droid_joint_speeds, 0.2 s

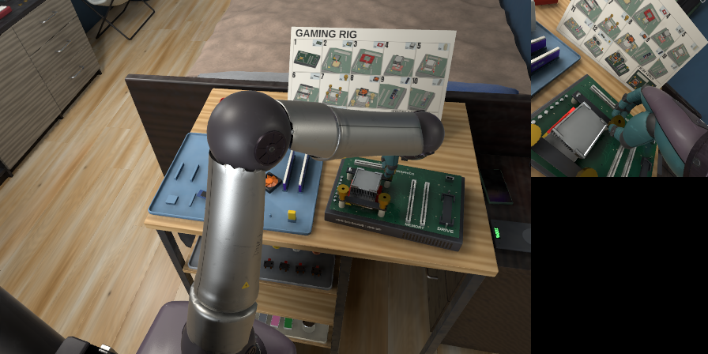R joints 13 25 -25 94 52 46 -75, 553 -204 106, 0 1 -100, 99 16 0, 13, tips 19 33 123, 24 60 124, 8 64 124, -10 43 56, -22 42 51. Torso joints 560. Base. Camera -109 -193 774, 62 28 -73, 33 -94 -8

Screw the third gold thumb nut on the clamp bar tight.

[0.00, 0.00, 0.00, 0.00, 0.00, 0.00, 0.00, 1.00, -0.022, -0.145, 0.076, 0.011, 0.061, 0.025, 0.006, 0.074, 0.039, 0.000, 0.000, 0.000, 0.000, 0.000, 0.000, 0.000, 0.000, 0.000, 0.00]
